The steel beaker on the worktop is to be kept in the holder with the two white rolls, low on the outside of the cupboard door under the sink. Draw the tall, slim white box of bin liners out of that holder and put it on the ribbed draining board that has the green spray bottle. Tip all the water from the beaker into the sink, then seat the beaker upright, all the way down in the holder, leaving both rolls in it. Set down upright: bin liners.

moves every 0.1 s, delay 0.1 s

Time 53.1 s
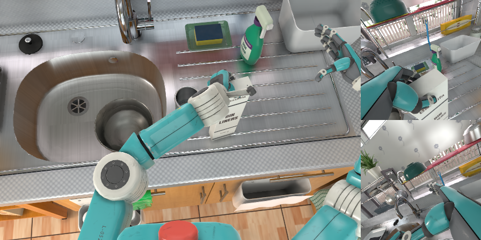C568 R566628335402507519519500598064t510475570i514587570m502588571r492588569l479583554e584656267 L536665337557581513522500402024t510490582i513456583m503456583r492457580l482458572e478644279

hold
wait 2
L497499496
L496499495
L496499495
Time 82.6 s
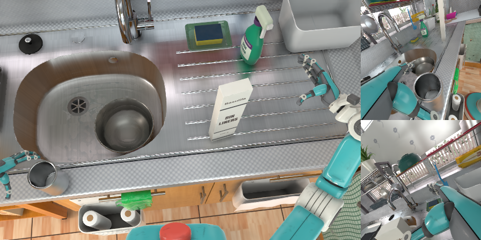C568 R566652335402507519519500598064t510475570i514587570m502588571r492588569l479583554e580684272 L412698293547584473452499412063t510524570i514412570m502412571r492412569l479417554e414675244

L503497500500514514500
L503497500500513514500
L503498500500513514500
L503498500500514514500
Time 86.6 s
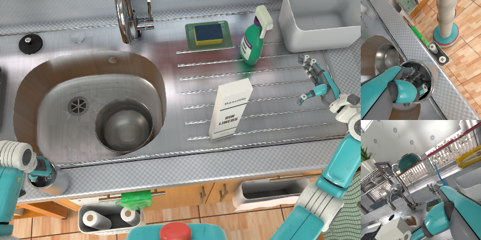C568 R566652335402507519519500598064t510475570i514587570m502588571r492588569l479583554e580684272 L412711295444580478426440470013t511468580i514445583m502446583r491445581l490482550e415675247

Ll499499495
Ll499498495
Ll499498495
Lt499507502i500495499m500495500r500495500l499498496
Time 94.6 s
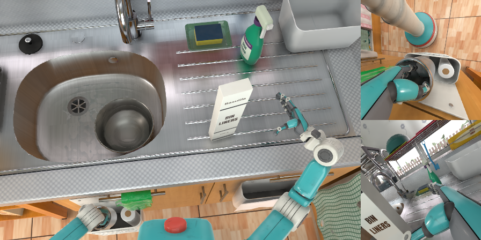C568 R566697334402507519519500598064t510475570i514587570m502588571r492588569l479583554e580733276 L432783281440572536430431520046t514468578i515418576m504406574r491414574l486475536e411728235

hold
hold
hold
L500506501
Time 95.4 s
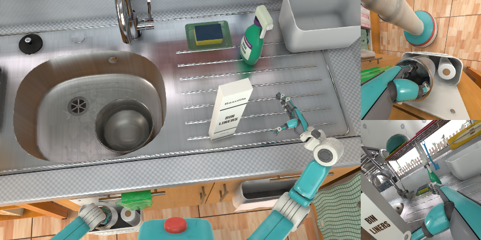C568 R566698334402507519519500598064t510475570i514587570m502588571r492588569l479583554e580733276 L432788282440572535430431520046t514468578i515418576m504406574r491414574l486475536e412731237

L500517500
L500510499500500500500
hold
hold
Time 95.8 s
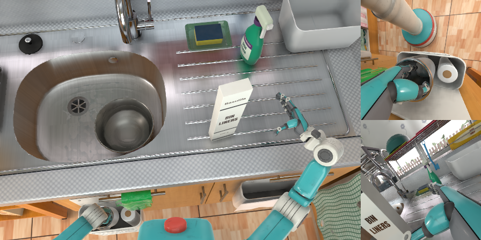C568 R566697334402507519519500598064t510475570i514587570m502588571r492588569l479583554e580733276 L432795283440572536430431521046t514468578i515418576m504406574r491414574l486475536e413735238

hold
R500502499 L500502499
R500509499e498509503 L500508499e501514499
R500518499e499519504 L501517499e502525498
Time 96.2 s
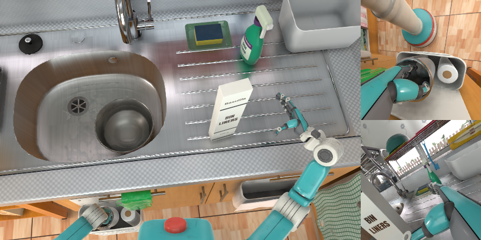C568 R566698335402507519519500598064t510475570i514587570m502588571r492588569l479583554e580733276 L432796283440572536430431521046t514468578i515418576m504406574r491414574l486475536e414736238

R499524500e499525503 L500523499499500500500e502531498
R499527499e500526501 L500526499e503531499
R500523498e500524501 L500523499e502528499
R500520498e500522502 L500521498e501526498
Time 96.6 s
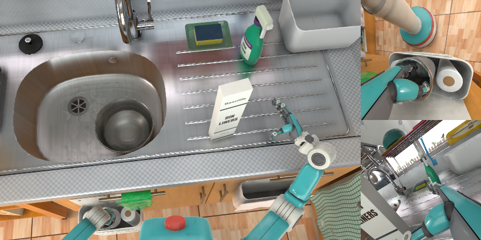C568 R566708335402507519519500598064t510475570i514587570m502588571r492588569l479583554e580743276 L432805283440572535430432521046t514468578i515418576m504406574r491414574l486475536e414747237

R500517498e500520503 L500517499501500500500e501525498
R500510497e501514504 L500510499e500520498
L500502499e500511499
hold
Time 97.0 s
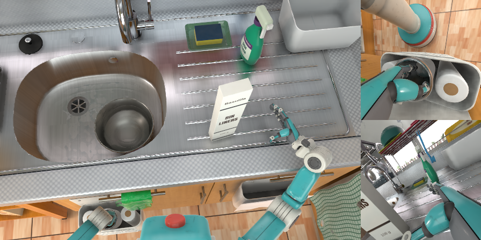C568 R566715335402507519519500598064t510475570i514587570m502588571r492588569l479583554e580751277 L432812283440572535430431521046t514468578i515418576m504406574r492414574l486475536e414756236

hold
hold
R499500499
L500504501
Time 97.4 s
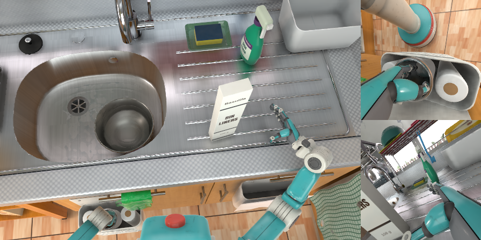C568 R566715334402507519519500598064t510475570i514587570m502588571r492588569l479583554e580751277 L432812283440572535430431521046t514468578i515418576m504406574r492414574l486475536e414757235

L500512503498501499500
L500519506497502499500
L500524507496502499500
L500526505496501499500
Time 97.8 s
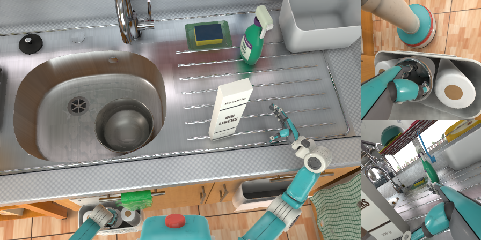C568 R566715334402507519519500598064t510475570i514587570m502588571r492588569l479583554e580751277 L432817285441573534430432523046t514468578i515418576m504406574r492414574l486475536e416761237

L500527503496501499500
L499527501497501499500
L499525501497501500500
L499524501497501500500
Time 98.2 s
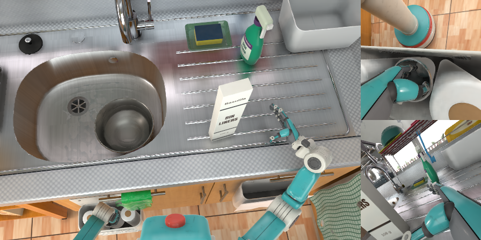C568 R566715334402507519519500598064t510475570i514587570m502588571r492588569l479583554e580751277 L432830287442576531430435529046t514468578i515418576m504406574r492414574l486475536e421769239

L500523501497502499500
L500522501498502499500
L500521501498503500500
L500520501499503500500
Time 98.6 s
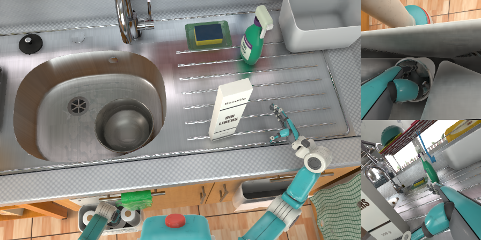C568 R566715334402507519519500598064t510475570i514587570m502588571r492588569l479583554e580751277 L432840287443577529430436533046t514468578i515418576m504406574r491414574l486475536e426774242

L501518501500503499500
L501518500501503499500
L501518500
L501519500500502500500
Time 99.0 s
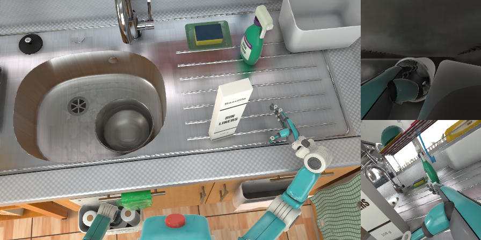C568 R566715334402507519519500598064t510475570i514587570m502588571r492588569l479583554e580751277 L432848288445577532432437536046t514468578i515418576m504406574r492414574l486475536e431778245

L500518499
L500517499500502500500
L500514499
L500511499
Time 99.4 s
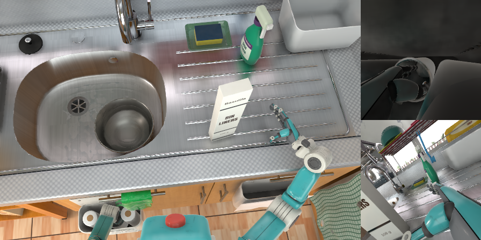C568 R566715334402507519519500598064t510475570i514587570m502588571r492588569l479583554e580751277 L432856288446577533433436538046t514468578i515418576m504406574r491414574l486475536e436781248

L500509499
L501505499
hold
L500501499
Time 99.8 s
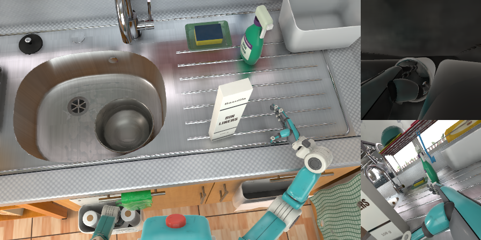C568 R566715334402507519519500598064t510475570i514587570m502588571r492588569l479583554e580751277 L432859288446577533433436538046t514468578i515418576m504406575r492414574l486475536e440782251

hold
hold
Lt508507503i499510505m498509505r499508504l498501500
Lt506498501i499515507m498510506
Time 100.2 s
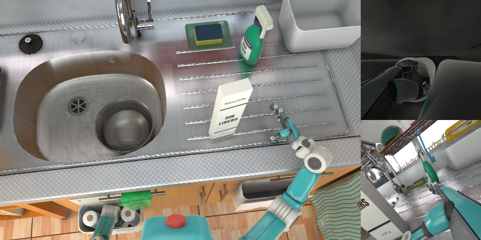C568 R566715334402507519519500598064t510475570i514587570m502588571r492588569l479583554e580751277 L432859288446577533433436538045t514468578i515418576m504406575r492414574l486475536e440782251

Lt506496499i499520507m499508504r500506503
Lt505494496i500516504m500504502r499502501
Lt503503499r499503501
Lt501511502i500507500r500504501l500499500
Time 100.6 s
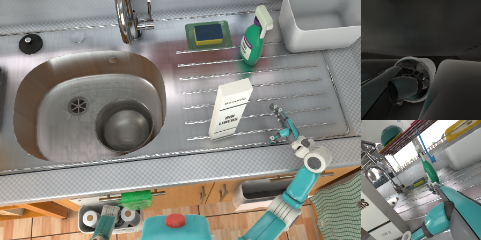C568 R566715335402507519519500598064t510475570i514587570m502588571r492588569l479583554e580751277 L432860288446577533433437538024t520462576i514440584m503416580r491423579l484476536e440782251

Lt500518503i500505499r500504501
Lt502518503i500505499r500503500
L500499499t503518502i500504499m499501500r499502500
hold
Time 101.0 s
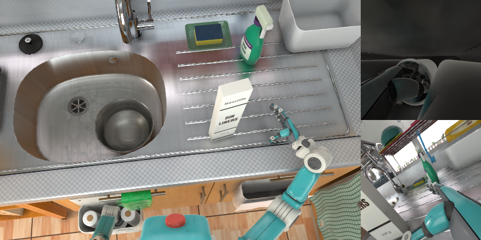C568 R566715334402507519519500598064t510475570i514587570m502588571r492588569l479583554e580751277 L432860288446577533433437538023t516466575i514447583m504419581r493431581l484475536e440782251

Lt507501504l502500500
Lt512498503m498500499r499501500
Lt515496501m499503501r500503500
Lt510498500m500506501r500504500
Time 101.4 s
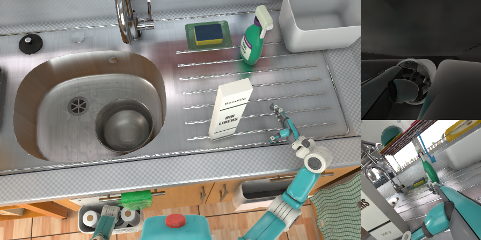C568 R566715334402507519519500598064t510475570i514587570m502588571r492588569l479583554e580751277 L432860288446577533433436538020t523465577i514449583m502420581r492433581l486475536e440782251

Lt503502501r500504500
L500500500t497507504r499504499
Lt494511505r499504499
hold
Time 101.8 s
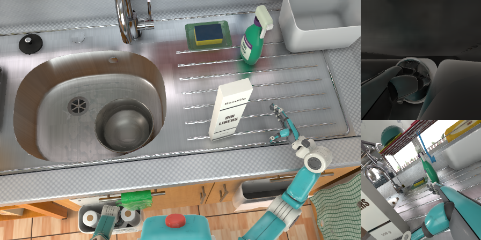C568 R566715334402507519519500598064t510475570i514587570m502588571r492588569l479583554e580751277 L432860289446577533433437538017t526464578i514449583m503426582r492440581l487475536e440782251

hold
Lt498503502m500511500r500509500l498500500
Lt485505502m500512500r500514499
Lt479504501r501513498
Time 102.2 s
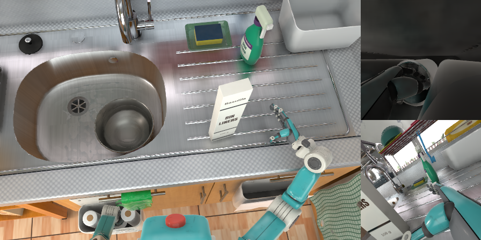C568 R566715334402507519519500598064t510475570i514587570m502588571r492588569l479583554e580751277 L432860289446577533433437538017t521468581i514449583m503432583r492447580l485475536e441782251

Lt474499496r501508498
Lt487495496
Lt499495498
Lt506497500
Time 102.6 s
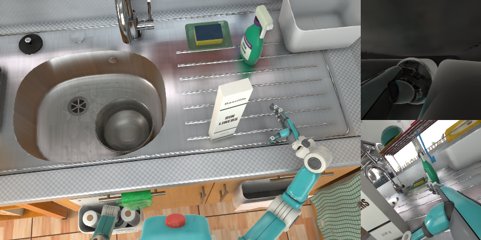C568 R566715334402507519519500598064t510475570i514587570m502588571r492588569l479583554e580751277 L432860289446577533433437538014t496467578i514449583m503438583r493457578l484475536e441782251

hold
Lt503500500
hold
hold
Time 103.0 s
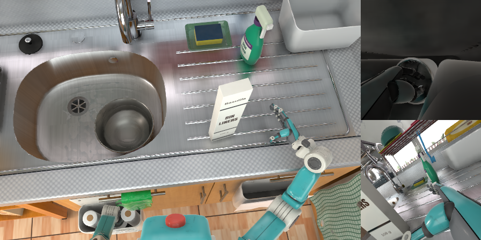C568 R566715334402507519519500598064t510475570i514587570m502588571r492588569l479583554e580751277 L432860289446577533433437538012t502465579i514449583m503438583r493457578l484475536e441782251

hold
hold
hold
hold
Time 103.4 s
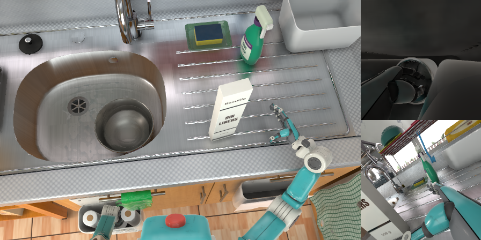C568 R566715334402507519519500598064t510475570i514587570m502588571r492588569l479583554e580751277 L432860289446577533433437538012t503466579i514449583m503438583r493457578l484475536e441782251

Lt509501501m500510500r499494502
Lm500511500r499492502
Lt507500500r499493501
Lr500496500
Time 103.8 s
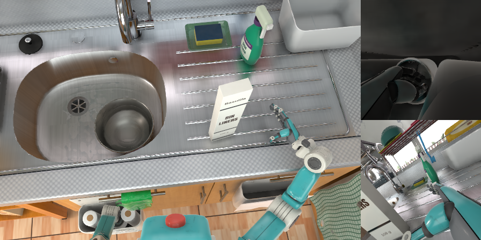C568 R566715334402507519519500598064t510475570i514587570m502588571r492588569l479583554e580751277 L432860289446577533433437538009t510467580i514449583m503447583r492451580l484475536e441782251

hold
hold
hold
hold
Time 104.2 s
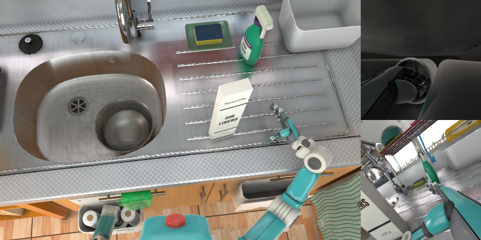C568 R566715334402507519519500598064t510475570i514587570m502588571r492588569l479583554e580751277 L432860289446577533433437538007t511466579i514449583m503449583r492449580l484475536e441782251

hold
L500495499
L500491499
L499489498
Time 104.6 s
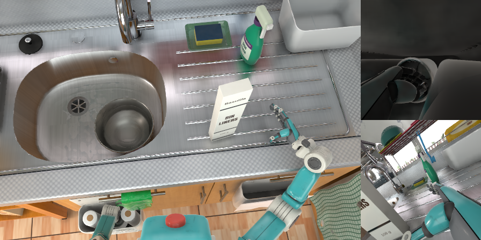C568 R566715334402507519519500598064t510475570i514587570m502588571r492588569l479583554e580751277 L432859289446577533433437538007t511466579i514449583m503449583r492449580l484475536e440782251

L499489499
L500489499
L500491499
L500494499
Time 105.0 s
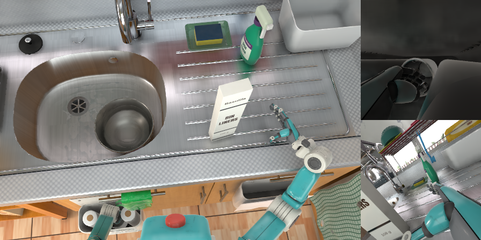C568 R566715334402507519519500598064t510475570i514587570m502588571r492588569l479583554e580751277 L432855288446577533433437538007t511466579i514449583m503449583r492449580l484475536e436781248

hold
hold
hold
L500492499
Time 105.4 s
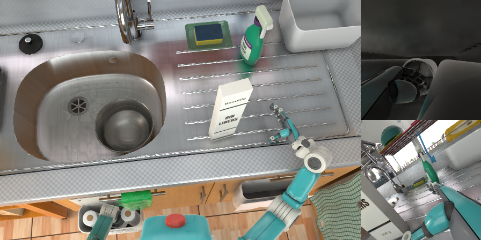C568 R566715334402507519519500598064t510475570i514587570m502588571r492588569l479583554e580751277 L432854288446577533433437538007t511466579i514449583m503449583r492449580l484475536e435780247

L500484499500498500500
L499478498500497500500
L499474497500496500500
L499472497500496500500
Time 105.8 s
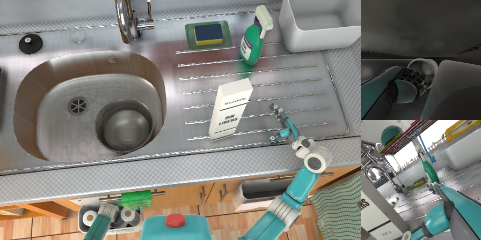C568 R566715334402507519519500598064t510475570i514587570m502588571r492588569l479583554e580751277 L432847288445577531432437536007t511466579i514449583m503449583r492449580l484475536e431778245

L499470497501496500500
L499466497503496500500
L500462496504497501500
L501459495505498501500
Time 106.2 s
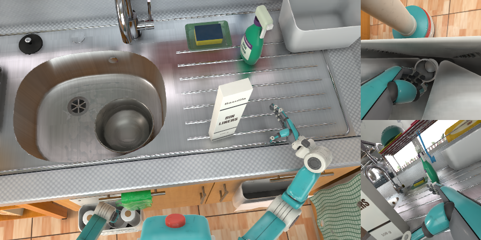C568 R566715334402507519519500598064t510475570i514587570m502588571r492588569l479583554e580751277 L432835287443577530430436532007t511466579i514449583m503449583r492449580l484475536e424772241

L501456494505498501500
L500456492505498501500
L498457488505497500500
L494461483503495498500
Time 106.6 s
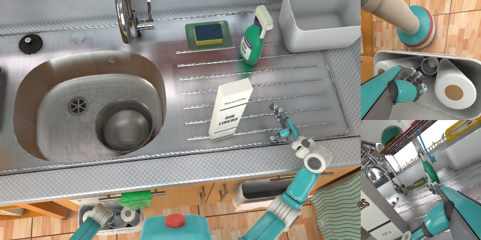C568 R566715334402507519519500598064t510475570i514587570m502588571r492588569l479583554e580751277 L432815284441573534430433524007t511466579i514449583m503449583r492449580l484475536e417762237

L491465479500494497500
L491472478499494497500
L492478481498494497500
L494487488499496498500
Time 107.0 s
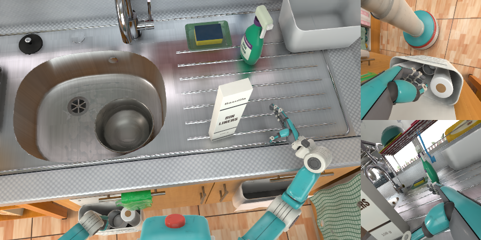C568 R566715334402507519519500598064t510475570i514587570m502588571r492588569l479583554e580751277 L429803277441575530426435518007t511466579i514449583m503449583r492449580l484475536e410740234

hold
hold
hold
hold
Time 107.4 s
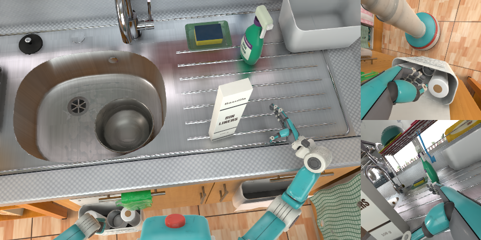C568 R566715334402507519519500598064t510475570i514587570m502588571r492588569l479583554e580751277 L428800274442576527424436516007t511466579i514449583m503449583r492449580l484475536e410731235

hold
hold
L499500498
hold
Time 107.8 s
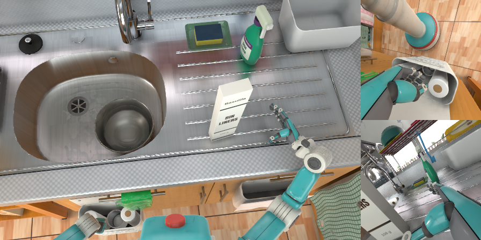C568 R566715334402507519519500598064t510475570i514587570m502588571r492588569l479583554e580751277 L428800274442576527425436516007t511466579i514449583m503449583r492449580l484475536e410731235

hold
hold
L499498497t499525503i500495500m500495500r500495500l500502517
L498496496t498539503i500484500m500483500r500483500l499490533
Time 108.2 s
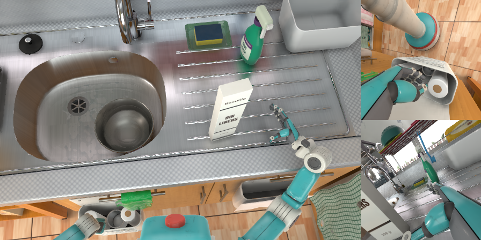C568 R566715334402507519519500598064t510475570i514587570m502588571r492588569l479583554e580751277 L427800274441576527425436516007t511466579i514449583m503449583r492449580l484475536e410731235

L497495494t499537501i500483499m500482500r500482500l497462532
L496494493i500488498l497458517
L495493493l495468500
L495493493l500488496
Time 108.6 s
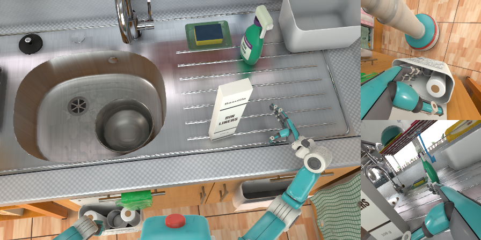C568 R566715334402507519519500598064t510475570i514587570m502588571r492588569l479583554e580751277 L426798272441576527425436516063t510506582i514432582m503431583r492430580l482440572e411725235

L495493493l500494497
L496494494
L496495494
L497496495
